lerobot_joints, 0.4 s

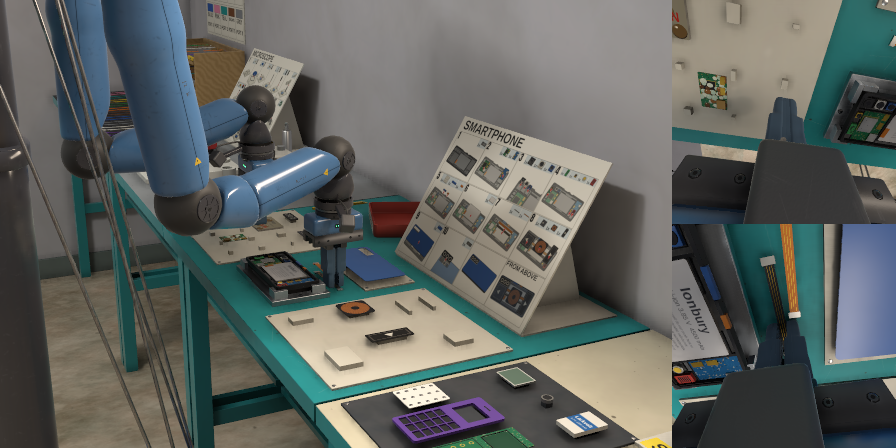R joints -24 4 94 0 -98 -68, 430 -57 10, 0 0 -100, 100 3 0, 7. L joints -9 -9 118 0 -110 9, 370 168 68, 0 0 -100, -1 -100 0, 0. Torso joints 702. Base. Camera -170 -1396 585, 39 87 -31, 91 -41 0
{"right_j1.pos": -24.3, "right_j2.pos": 4.3, "right_j3.pos": 94.2, "right_j4.pos": 0.1, "right_j5.pos": -98.4, "right_j6.pos": -67.6, "right_grip.pos": 8, "left_j1.pos": -9.2, "left_j2.pos": -8.6, "left_j3.pos": 118.4, "left_j4.pos": 0.1, "left_j5.pos": -109.9, "left_j6.pos": 8.9, "left_grip.pos": 0, "t1.pos": 702.3, "forward.pos": 0.0, "left.pos": 0.0, "turn_left.pos": 0.0}

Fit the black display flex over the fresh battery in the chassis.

{"right_j1.pos": -26.7, "right_j2.pos": 1.8, "right_j3.pos": 103.6, "right_j4.pos": 0.1, "right_j5.pos": -105.2, "right_j6.pos": -64.4, "right_grip.pos": 8, "left_j1.pos": -9.3, "left_j2.pos": -8.7, "left_j3.pos": 118.5, "left_j4.pos": 0.1, "left_j5.pos": -109.9, "left_j6.pos": 8.9, "left_grip.pos": 0, "t1.pos": 702.3, "forward.pos": 0.2, "left.pos": 0.0, "turn_left.pos": 0.0}
